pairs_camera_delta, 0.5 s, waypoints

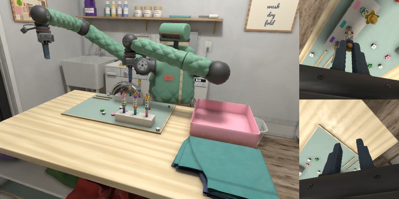R -557 -235 1037, -3 93 36, -60 -31 74, 28. L -116 -131 1146, -3 93 36, 10 36 -93, 12. Camera 1322, 3 -93 -36

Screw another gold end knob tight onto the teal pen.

R: position x=+0 y=-1 z=+0 | L: position x=+0 y=+0 z=+1 rotation rx=+0.0 ry=+0.1 rz=+0.0 grip=+15
